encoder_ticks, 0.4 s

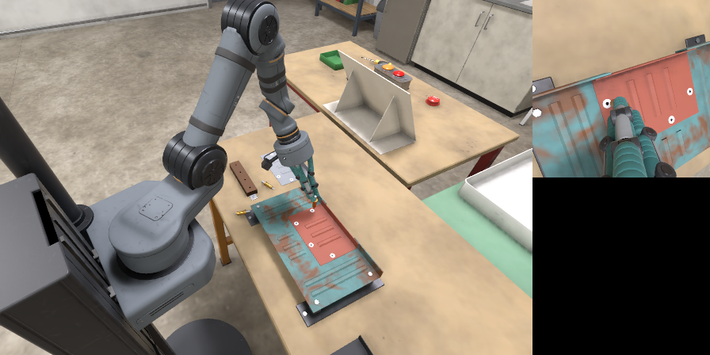R joints -22 12 32 135 -80 32 54, 513 -16 117, 14 -42 -89, 27 -85 45, 11. Torso joints 879. Base. Camera 29 -405 802, 44 55 -71, 78 -62 -1
1793,2183,2416,3579,1133,2413,2660,11,879,0,0,2048

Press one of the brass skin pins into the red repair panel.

1792,2181,2431,3571,1134,2414,2661,0,879,0,0,2048
